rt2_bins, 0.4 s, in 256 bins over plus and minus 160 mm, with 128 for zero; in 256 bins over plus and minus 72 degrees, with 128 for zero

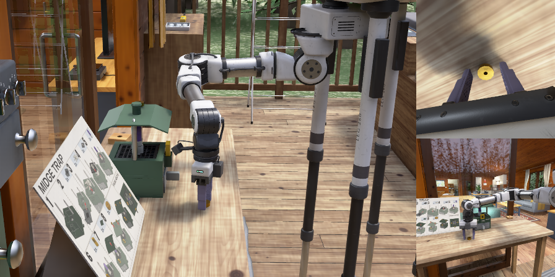R 646 270 818, 1 0 -100, -49 -87 0, 50. Base. Camera 1023 1637 1504, -25 -91 -34, -96 27 1

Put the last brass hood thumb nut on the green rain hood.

0 128 128 127 128 128 128 232 128 128 128
